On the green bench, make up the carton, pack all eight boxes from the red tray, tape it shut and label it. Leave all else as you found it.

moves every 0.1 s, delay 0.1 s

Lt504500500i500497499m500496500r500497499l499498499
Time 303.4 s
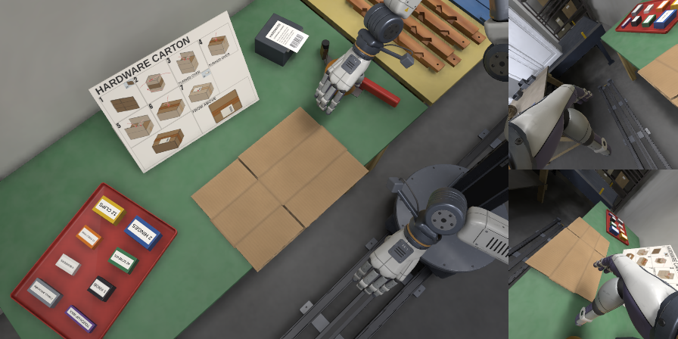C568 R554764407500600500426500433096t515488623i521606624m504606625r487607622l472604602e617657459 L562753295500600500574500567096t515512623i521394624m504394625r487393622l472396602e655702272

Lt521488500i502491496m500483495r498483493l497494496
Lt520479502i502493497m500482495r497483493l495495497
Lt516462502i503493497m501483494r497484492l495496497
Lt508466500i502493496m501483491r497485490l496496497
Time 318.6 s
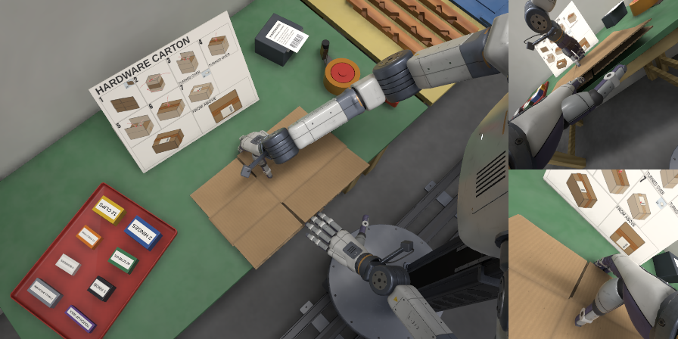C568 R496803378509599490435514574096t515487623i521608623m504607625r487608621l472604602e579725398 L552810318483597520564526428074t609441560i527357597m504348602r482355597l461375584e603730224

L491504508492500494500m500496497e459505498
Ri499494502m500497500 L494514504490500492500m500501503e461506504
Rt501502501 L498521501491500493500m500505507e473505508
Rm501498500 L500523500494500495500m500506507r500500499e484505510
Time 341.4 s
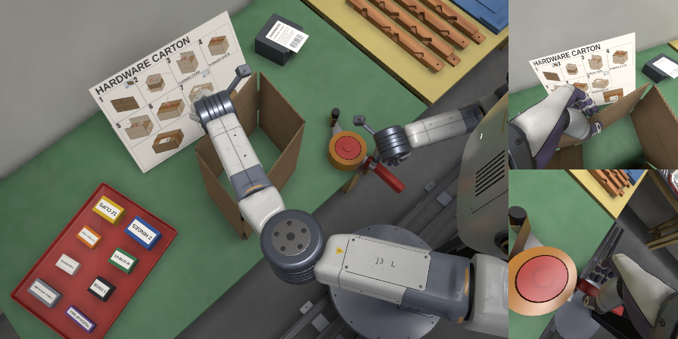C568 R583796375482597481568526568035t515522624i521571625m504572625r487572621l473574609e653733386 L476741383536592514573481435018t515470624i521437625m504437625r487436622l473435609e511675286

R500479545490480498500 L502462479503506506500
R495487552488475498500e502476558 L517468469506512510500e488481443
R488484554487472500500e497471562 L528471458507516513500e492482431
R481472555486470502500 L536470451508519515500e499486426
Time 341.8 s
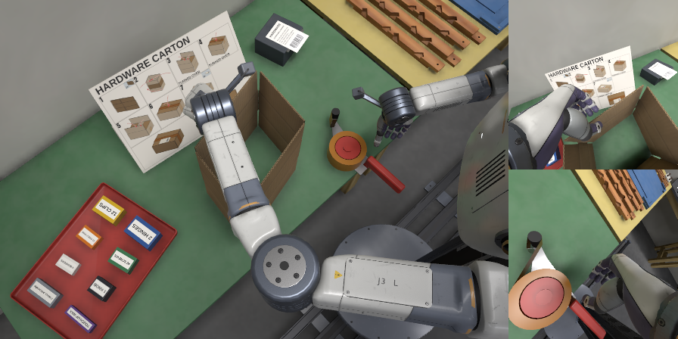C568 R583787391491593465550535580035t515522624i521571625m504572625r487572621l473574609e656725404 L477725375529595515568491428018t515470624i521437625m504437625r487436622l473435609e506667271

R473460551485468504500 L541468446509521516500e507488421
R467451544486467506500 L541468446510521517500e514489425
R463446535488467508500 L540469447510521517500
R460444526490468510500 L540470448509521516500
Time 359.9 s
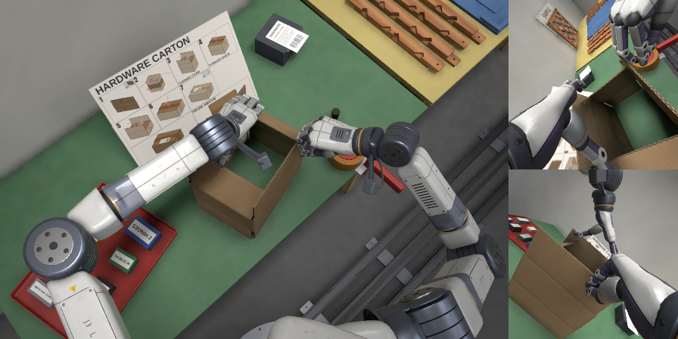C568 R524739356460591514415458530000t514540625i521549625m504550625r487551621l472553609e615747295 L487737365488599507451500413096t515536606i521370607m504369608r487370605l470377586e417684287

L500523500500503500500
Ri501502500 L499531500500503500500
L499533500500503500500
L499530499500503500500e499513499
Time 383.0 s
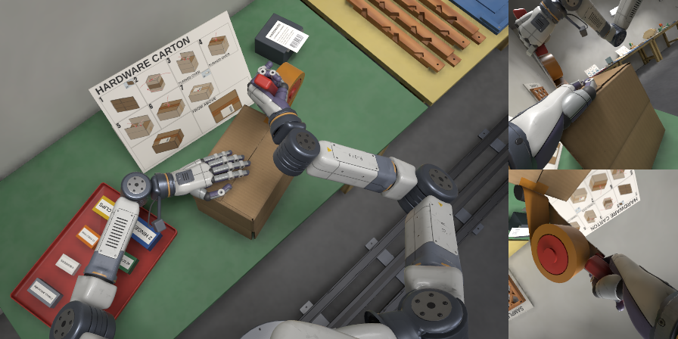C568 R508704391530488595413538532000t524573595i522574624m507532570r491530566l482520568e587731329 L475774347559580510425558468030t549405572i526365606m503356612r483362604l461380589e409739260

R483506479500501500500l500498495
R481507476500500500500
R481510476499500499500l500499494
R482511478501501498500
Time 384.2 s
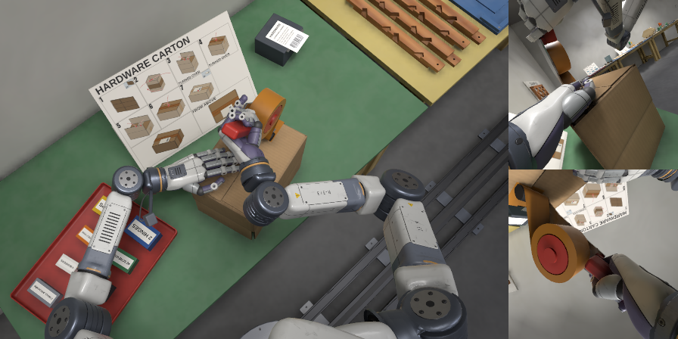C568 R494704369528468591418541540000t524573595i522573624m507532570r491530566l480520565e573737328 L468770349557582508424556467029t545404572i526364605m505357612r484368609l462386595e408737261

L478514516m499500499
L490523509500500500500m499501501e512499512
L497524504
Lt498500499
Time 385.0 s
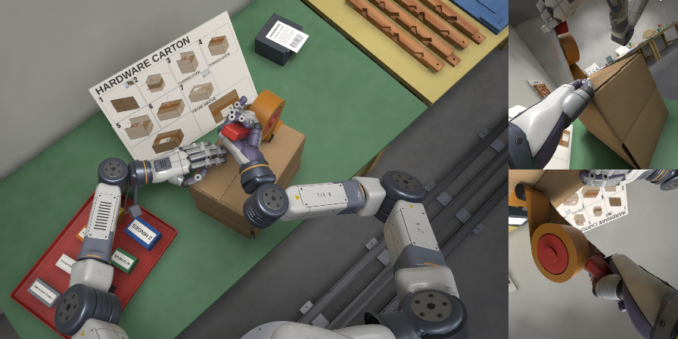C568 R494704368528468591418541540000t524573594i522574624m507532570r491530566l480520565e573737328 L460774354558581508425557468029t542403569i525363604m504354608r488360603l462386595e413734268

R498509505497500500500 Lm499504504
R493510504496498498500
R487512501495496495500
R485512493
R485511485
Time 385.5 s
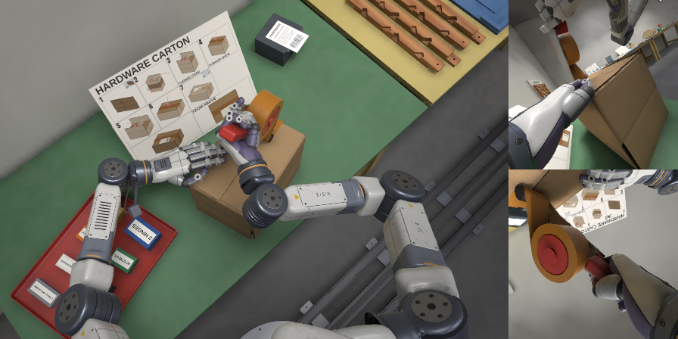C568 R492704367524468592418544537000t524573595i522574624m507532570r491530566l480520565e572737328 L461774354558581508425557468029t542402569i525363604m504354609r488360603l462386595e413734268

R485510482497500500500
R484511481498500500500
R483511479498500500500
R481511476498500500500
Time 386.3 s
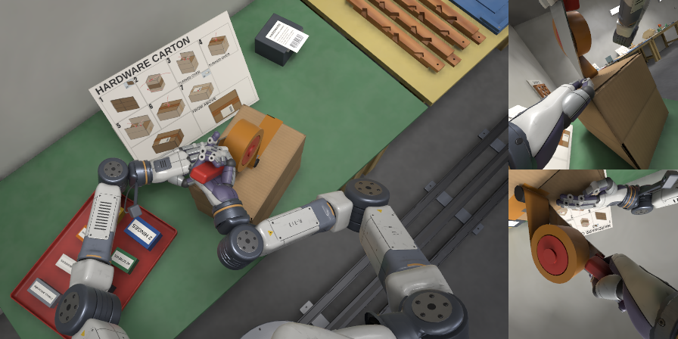C568 R479706347521462590420547538000t524573595i522573624m507532570r491530566l480520565e553741324 L461774354558581508425558468029t542403569i525363604m504354609r487360603l462386595e413734268

R479510472499500500500e469504488
R478510472499501500500e469511480
R478509473499501500500e471520470
R479509473e473519470
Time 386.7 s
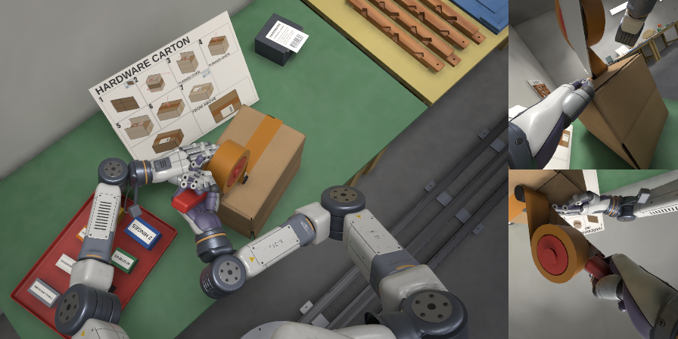C568 R471706334520458588422547540000t524573595i522573624m507532570r491530566l480520565e541743320 L461774354558581508425558468029t542403569i525363604m504354609r488360603l462386595e413734268

R481508476498500501500e475506481
R483507480498500501500e478499489
R485506483498500501500
R486505484498500501500
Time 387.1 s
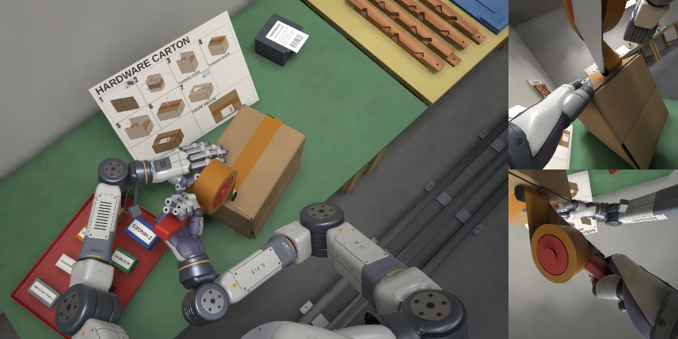C568 R463707322520455587423548542000t524573595i522574624m507532570r491530566l480520565e531745312 L461774354558581508425558468029t542403569i525363604m504354609r487360603l462386595e413734268

R487506486498500501500
R489506488498500501500
R492503494l500498496
Rl499499495
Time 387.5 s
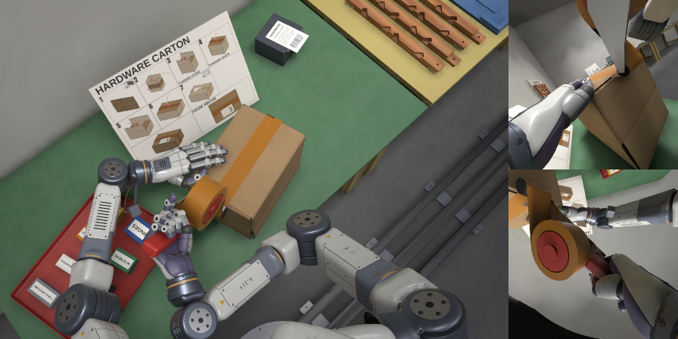C568 R459708314520455587423547542000t526574594i522575624m507532570r491530566l480520565e524745308 L460774354558581508425558468029t542403569i525363604m504354609r487360603l462386595e413734268

Rl499499494 L502517501
Rl499499494
Rl499499495
Rl499499495
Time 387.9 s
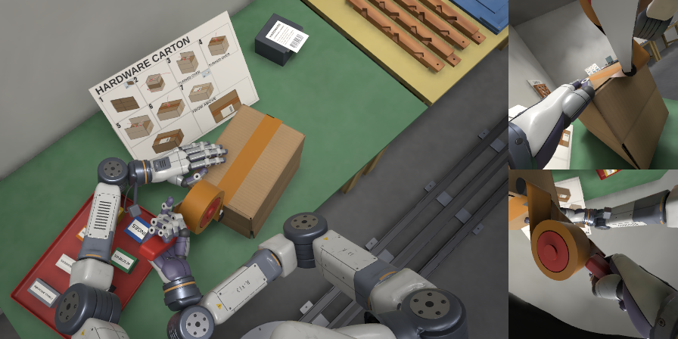C568 R458708314520456587422547542000t526574594i522575624m507532570r491530566l479521563e523745307 L460774355559581508425558468029t542403569i525363604m504354609r487360603l462386595e413734268

hold
R499500504500500499500
R499499504
hold
hold
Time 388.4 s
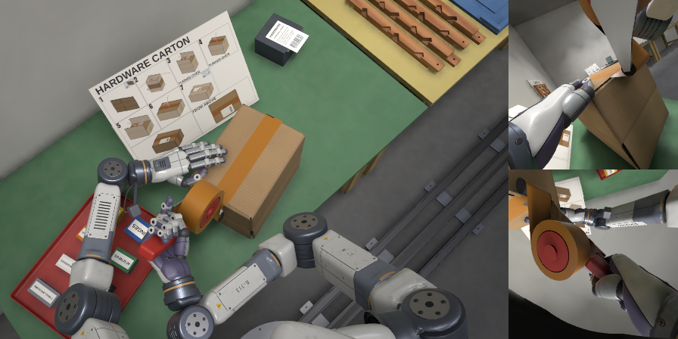C568 R458708314520456587423548542000t526574594i522575624m507532570r491530566l478521562e523745307 L460774354559581508425558468029t543403569i525363604m504354609r487360603l462386595e413734268

hold
R496507499504500497500
R492513494508500495500e501506494
R490516491510499494500e503513488
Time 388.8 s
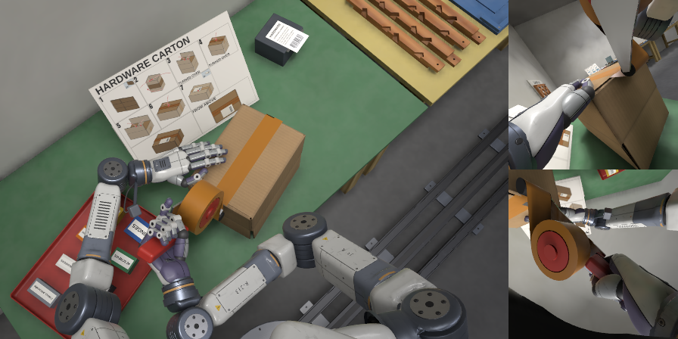C568 R457709312519452586424548544000t526574594i522575624m507532570r491530566l478521562e523745307 L460774355559581508425558468029t542403569i525363604m504354609r487360603l462386595e413734268

R491516493509499494500e505515486
R496516500508500494500e511514490
R501515508508500494500e516510499
R505513514507500495500e519509502
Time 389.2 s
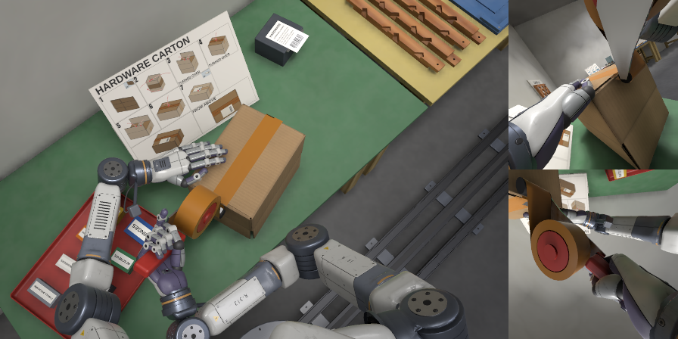C568 R454715309514440579427548549000t526574594i522575624m507532570r491530566l478521562e526751302 L460774354559581508425558468029t542403569i525363604m504354609r487360603l462386595e413734268

R506511516505500496500e519510501
R505507514e515507501
R503502509504500497500
Rt500513485l500498494
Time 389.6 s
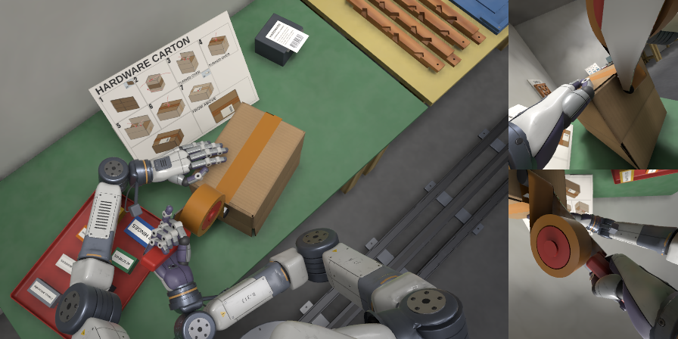C568 R455719312512438577428548550000t527574593i522576624m507532571r491530568l478521564e532755300 L461774355559581508425558467029t541402569i525363604m502353609r486360602l462386595e413734268

hold
hold
R505501512501500499500
R508502518498500501500
R510502521497499502500
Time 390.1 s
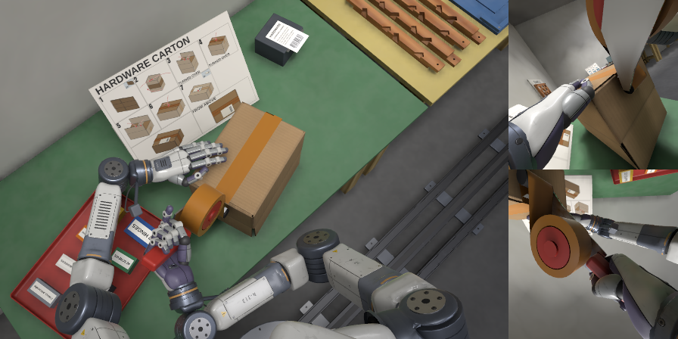C568 R456719312513440579427548549000t527574593i522576624m507532571r491530568l478521564e532756300 L461774355559581508425558467029t541402568i525363604m502353609r486360602l462386595e413734268

R510501521497499502500
R510498520497500501500
R510496520497500501500
R510495521497500502500
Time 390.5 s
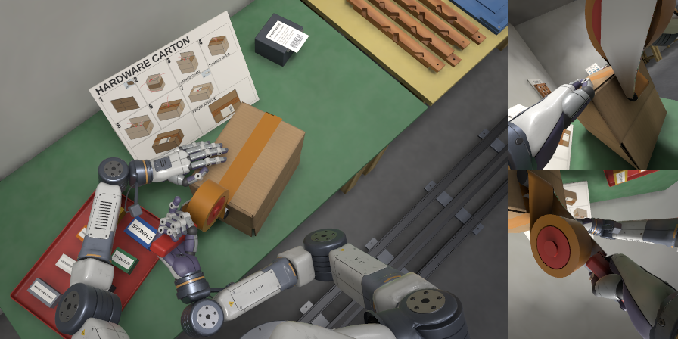C568 R460720318516450585423548542000t527575593i522576624m507532571r491530568l478521564e536757301 L461774355559581508425558467029t541402568i525363604m502353609r486360602l462386595e413734268

R510495522496501502500
R510495523496501502500
R510496523497501501500
R510495522497501501500
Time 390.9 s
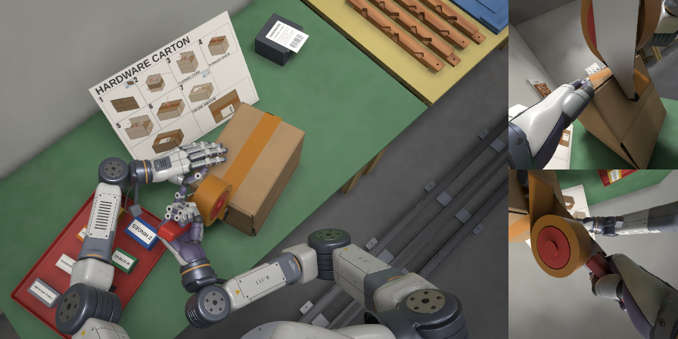C568 R463718324518462590419547536000t527575593i522576624m507532571r491530568l478521564e538757301 L461774355559581508425558467029t541402568i525363604m502353608r485360602l462386595e413734268

R510495520497501501500
R505495513499501500500
R499496503e496495506
R493496492e490490509
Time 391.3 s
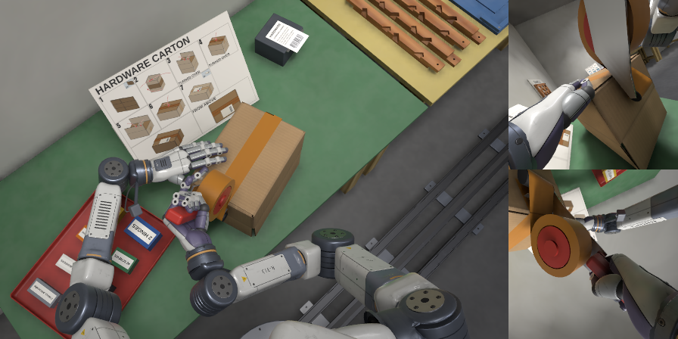C568 R466717329521472594417545532000t527575592i522576624m507532571r491530568l478521564e539757302 L461774355559581508425558467029t541402568i525363604m502353608r486360602l462386595e413734268

R488496485506501497500e484486511
R486497482505500497500e481484510
R486499483503500497500e481484508
R491499490i500487498e487489504
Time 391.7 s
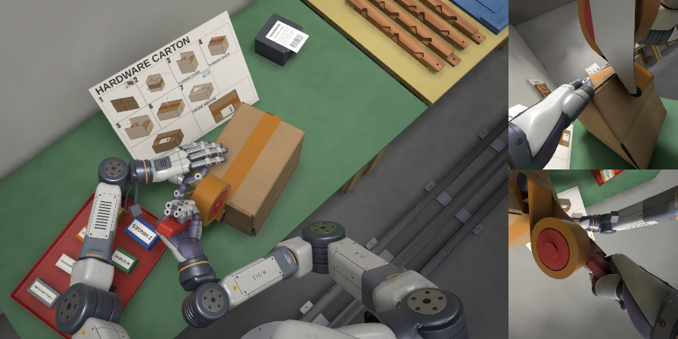C568 R462715322520467592418546535000t527575593i522576624m507532570r491530567l478521562e533753305 L461774355559581508425558467029t542403568i525363604m502353608r486360602l462386595e413734268

Ri500486498e495496502
R499500503500500500500
hold
hold
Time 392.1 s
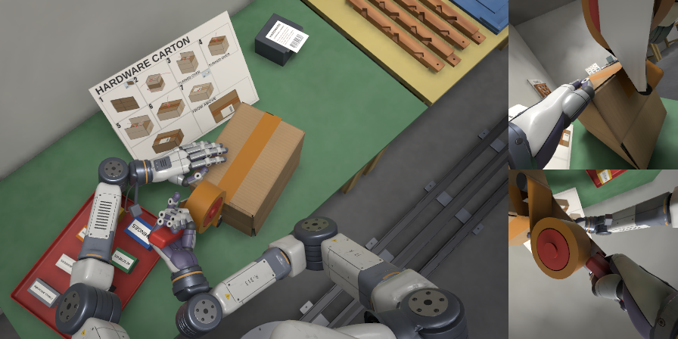C568 R460715319520466592419546535000t527574593i523575624m507532570r491530567l478521562e529750306 L461774355559581508425558467029t542402568i525363604m502353608r486360602l462386595e413734268

R498487504501500499500e492485513
R498473508502501498500e486468526
R503465518503501497500e492456537
R511468529e506453543
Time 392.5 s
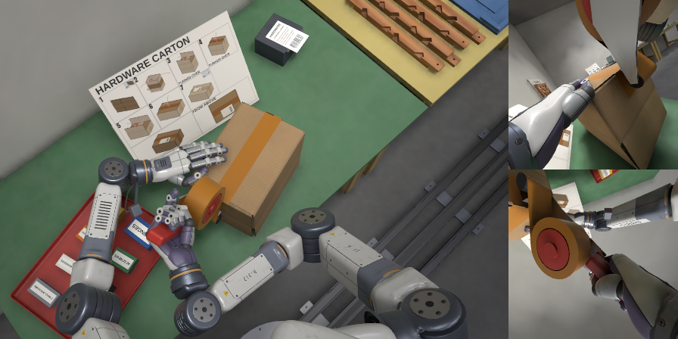C568 R460709320520464591419546536000t527574593i523575624m507532570r491530567l478521562e526744311 L461774355559581508425558467029t542402568i525363604m502353608r486360602l462386595e413734268

R523476545501500499500e529462544
R533485558e550479537
R540493566e565491529
R542498568e571494521
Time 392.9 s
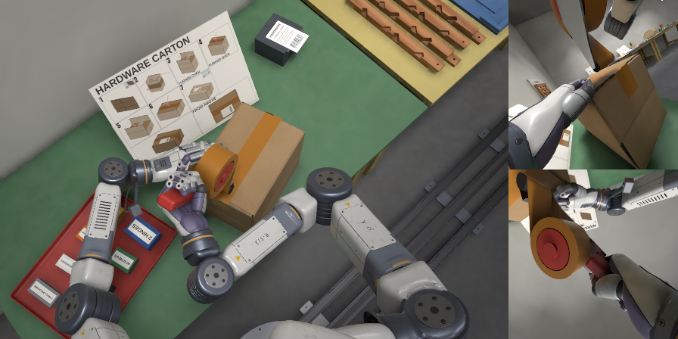C568 R466699332520461590420547538000t527574593i523575624m507532570r491530567l478521562e537729328 L460774355559581508425558467029t542402568i525363604m502353608r486360602l462386595e413734268

R542501569e573493515
R542501569e572489509 L501515499
R543500568499501500500 L501505499
R543499567498501501500 L500493498
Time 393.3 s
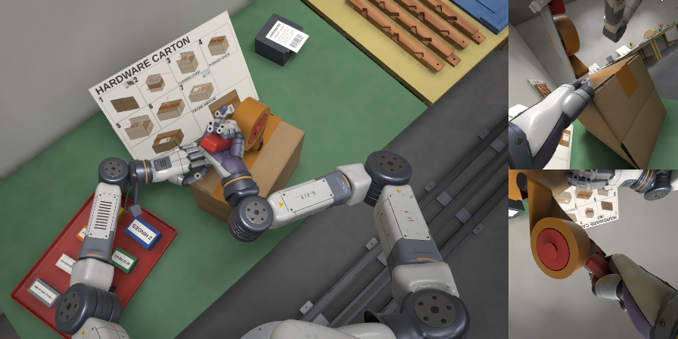C568 R486698363520461590420547538000t527574593i523575624m507532570r491530567l478521562e567726335 L461774355559581508425558467029t542402568i525363604m502353609r486360602l462386595e413734268

R545497565496502503500 L498480496t500500499m503501501
R547492560493504507500 L495470491m504500499r500506505
R549485551487508513500e530481498 L488468479m502498498
R550481544481511518500 L482472468m500499499e469491469
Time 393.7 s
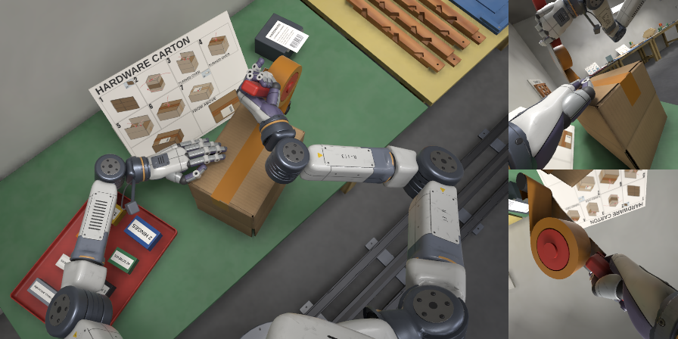C568 R503697388524466591419546538000t527574593i523575624m507532570r491530567l478521562e589720333 L460769354557582507424556467028t542403568i525363604m504356611r485367609l462386595e408732265

R547483536478514522500 L480480467e471492468
R545490529476516524500 L483486472m499500500
R543500522476517524500 L491493484
R542507517477518525500
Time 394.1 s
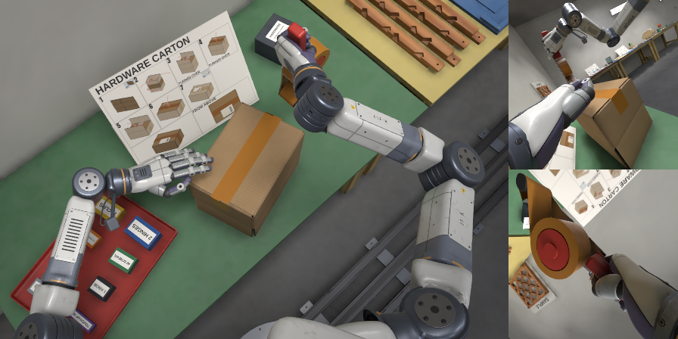C568 R527692406547507588415531543000t527574593i523575624m507532570r491530567l478521562e594714334 L452758341557582508424556467029t542402568i525363604m505355609r485368609l462386595e396729253

R540514511478519525500
R538518507478520524500
R534521502478520524500
R531523497479521524500
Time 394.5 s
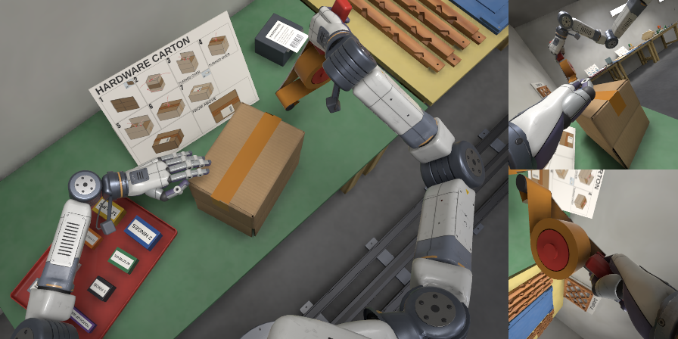C568 R545699411557552564420517557000t527574593i523575624m507532570r491530567l478521562e595713334 L452757340557582507424556467028t542402568i525363604m505355610r485368609l462386595e395729251

R530527493479522523500
R528529490479523522500
R527531487479524523500
R524532484479524523500
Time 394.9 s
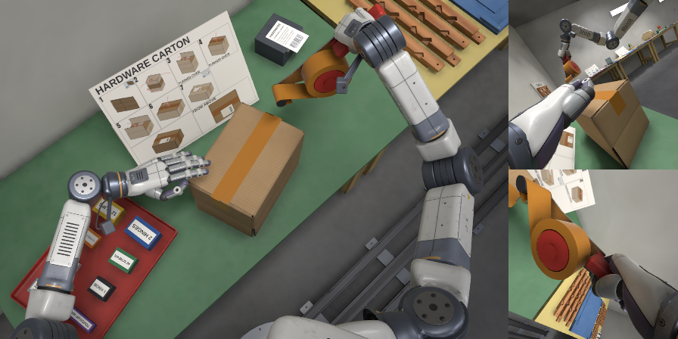C568 R557712407548583526436513576000t526574593i523575624m507532570r491530567l478521562e596716332 L452757340557582507424556467029t542403568i525363604m505355610r485368609l462386595e395729251

R521534482479524521500
R519536480479525521500e511516487
R517538478479525520500e521512483
R517540476479525520500e531507478
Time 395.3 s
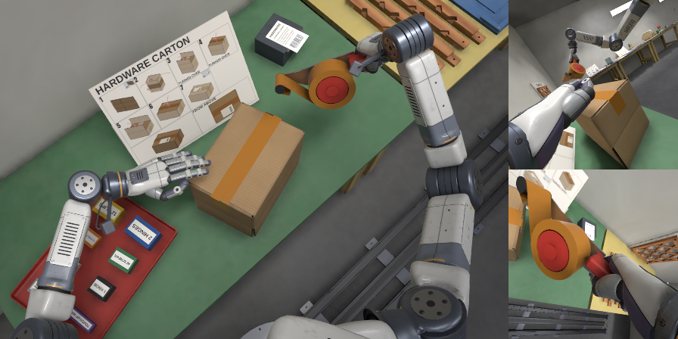C568 R565728399522597486461522589000t526574593i523575624m507532570r491530567l478521562e600723328 L452757340557582507424556467028t542402568i525363604m505355610r485368609l462386595e395729251

R515541475479526520500e533506475 L500500499
R513542474478526520500e527511474
R511544473478526519500
R509546472478525518500
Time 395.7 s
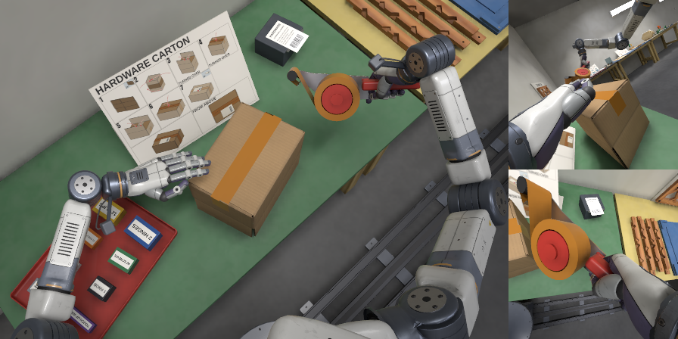C568 R570745387484588455486543589000t526574593i523575624m507532570r491530567l478521562e612726318 L452757340557582507424556467028t542402568i525363604m505355610r485368609l462386595e395729251

R509551472478525518500
R509557470478525518500
R508563470478525518500
R507567470478523518500
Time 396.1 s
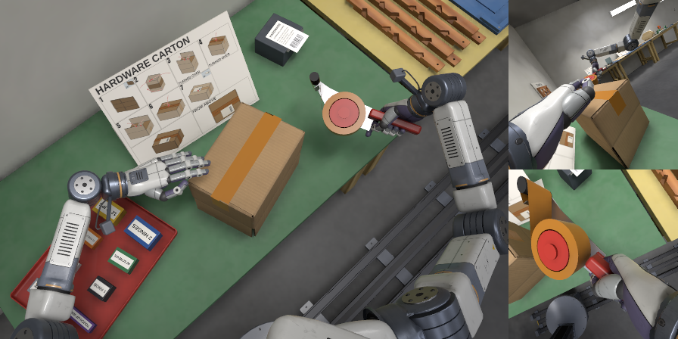C568 R572766375445562444503569573000t526574593i523575624m507532570r491530567l478521562e616738305 L451757340557582507424556467029t542403568i525363604m505355610r485368609l462386595e395729251

R505564474482519514500
R503557481487513510500
R501548490494507505500
R499540496499503502500
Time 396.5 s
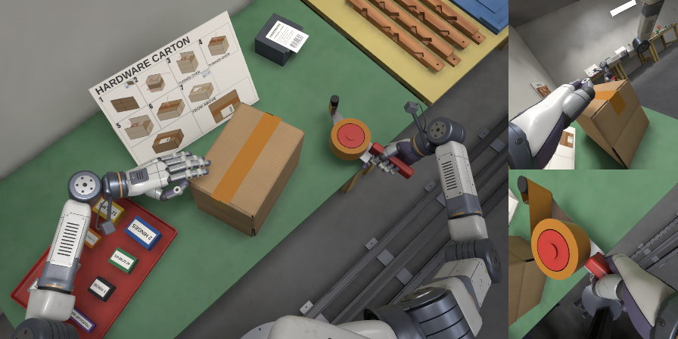C568 R574792364420533450504587550000t526574593i523575624m507532570r491530567l478521562e613750293 L452757340557582507424556467028t542402568i525363604m505355610r485368609l462386595e395729251

R499528499
R500518500
R500508500
R500503499
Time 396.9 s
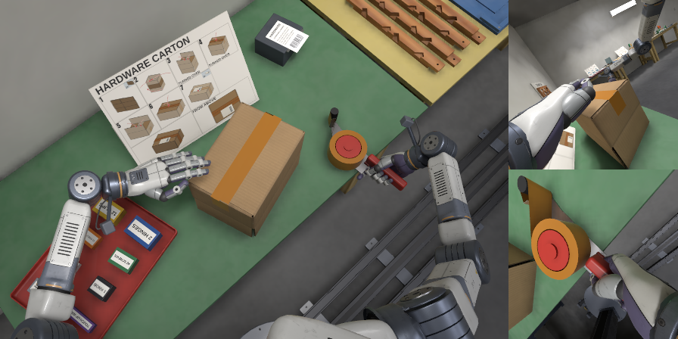C568 R574805363418530451504588548000t526574593i523575624m507532570r491530567l478521562e609752293 L451757340557582507424556467028t542402568i525363604m505355610r485368609l462386595e395729251

hold
hold
hold
hold
hold
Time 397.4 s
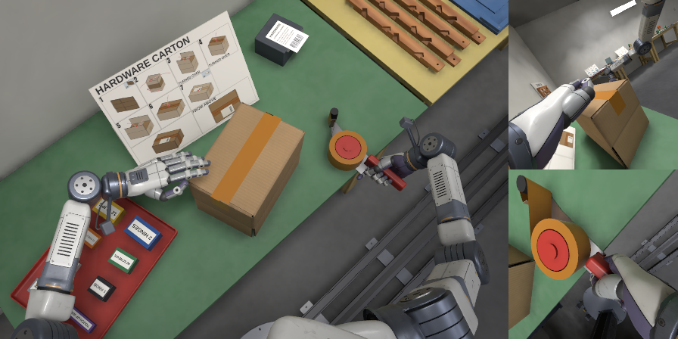C568 R574806363418531452504587549000t526574593i523575624m507532570r491530567l478521562e609753293 L451757340557582507424556467028t542402568i525363604m505355610r485368609l462386595e395729251

L500499499
hold
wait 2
R500501500499500500500t500507493i500493500r500500499l500499498
Rt499500500i500499500m500500499r500500499l500500501
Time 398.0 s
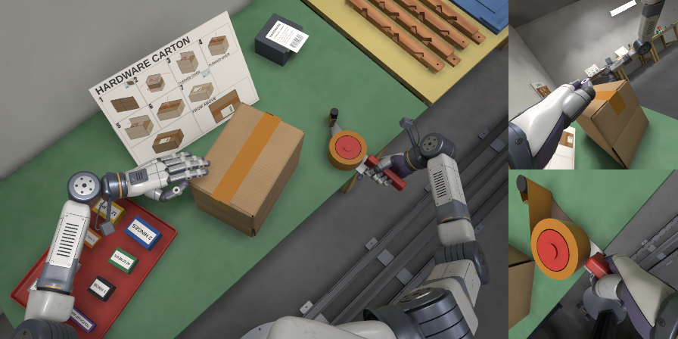C568 R574806363418531452504587549000t526574593i523575624m507532570r491530567l478521562e609753293 L451757339557582507424556467029t542402568i525363604m505355610r485368609l462386595e395729251

Rt500498501i500502500m500501501r500501501l499501501
Rt500497502i500504500m500502501r499503502l499501501
Rt499482516i500511501m499510519r498507516l500507517
Rt494452529i499526501m497541547r497538547l503538545
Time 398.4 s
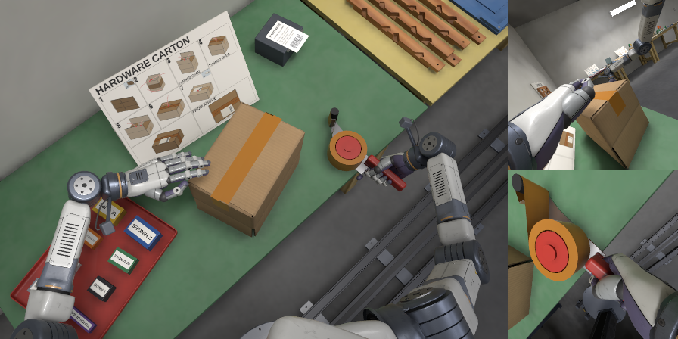C568 R574806363418531451505587548000t526571595i523579624m507534572r491532569l476523565e609752293 L451757340557582507424556467028t542402568i525363604m505355610r485368609l462386595e395729251

Rt490419526i499529499m497564550r498564551l498582534
R499500500500500501500t491432514i498523496m498551533r498562536l497573519
Rt494460501i498513495m500531509r499541509l496545496
Rt498487497i499501500m500516501r500512500l498510496
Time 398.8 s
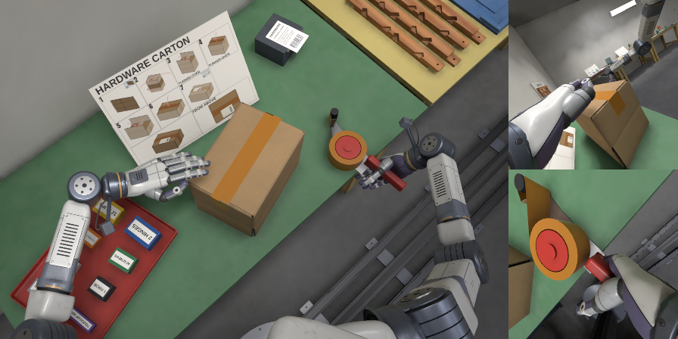C568 R573806363418531451504587548090t517495625i521609623m504591625r488594623l475597606e609753293 L451757340557582507424556467028t542402568i525363604m505355610r485368609l462386595e395729251

Ri500496502r500506499l498503499
Rt499498499m500509500r500506499l498503499
R501500500i500496502m500504500 Lt507502503i499512510m499515510r501515508l503507506
R509496506t499499500r500504500l500502499 L490504493501500501500t525517517i496536521m499537515r502525512l509510507
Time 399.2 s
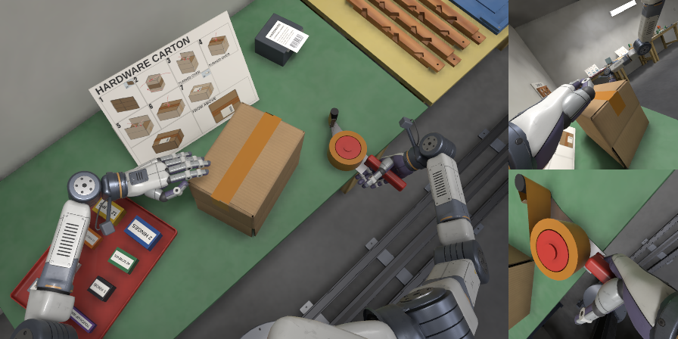C568 R573806363418531451504587548096t515489623i521607624m504604625r488604622l472603603e609753293 L451757340557582507424556467028t542403568i525363604m505355610r485368610l462386595e395729251

R521491512t500499500i500498501 L477509484503500501500t527545538i496529518m500532513r502520509l510508506
R529487518m500501500r500501500 L461515472506501501500t502576551m500521506r501513505
R532486520i500501500 L450519464508501502500t455593540i499504502m500508501e485500462
R533485522501499499500 L451518466507501502500t450567521i500501501m500505501e487498465
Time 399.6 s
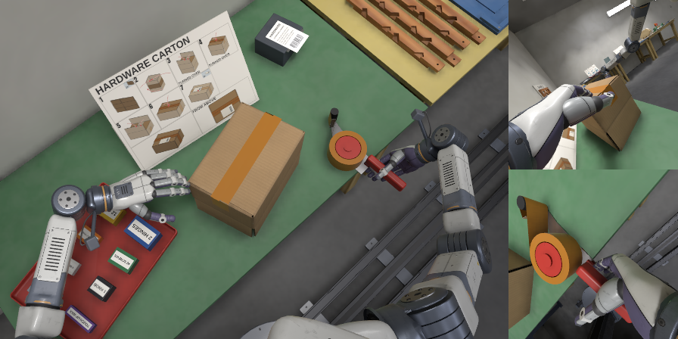C568 R583802369418530451504588548096t515488623i521605625m504606626r488607622l472604602e610749299 L440761331556582512423557471050t566456613i521393623m504390625r487392621l471395602e392730244

R530484523503498498500 L462514474505501501500t459539503e491497475
R512479527511493495500 L479508485503501500500t487516497e496499487
R489474531520486491500 Lt493507498l501500500
R472469532527481488500 Ll501501501
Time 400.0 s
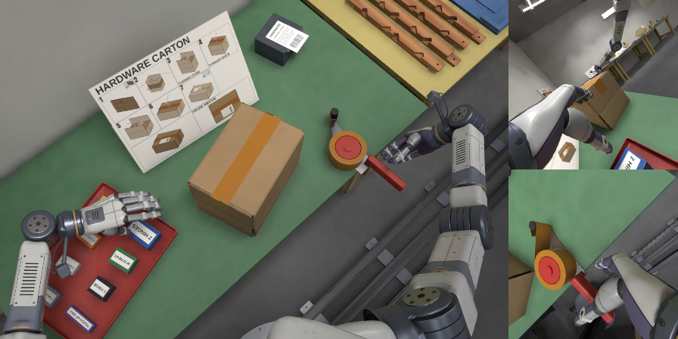C568 R591794379423540449504582558096t515488623i521604625m504606626r488607622l472604602e609739310 L426766322555582517422558476096t518511624i521394624m504394625r487394622l472396602e388729233

R464466529529480488500 L500501500
R459465525529480489500 Ll500500501
R455464521529481490500 L500500500
R450465516529481492500
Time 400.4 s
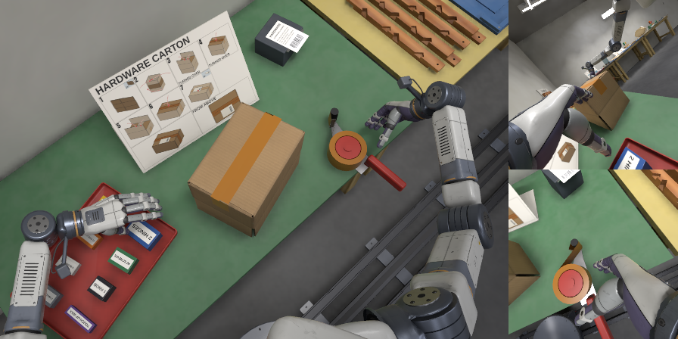C568 R579783390445568452497556583096t515488623i521604625m504606626r488607622l472604602e609739310 L426766322555582517422558476096t515512623i521394624m504394625r487394622l472396603e388729233

R443466511529480493500
R436470506530482494500
R432475502530484496500
R443489509532491501500
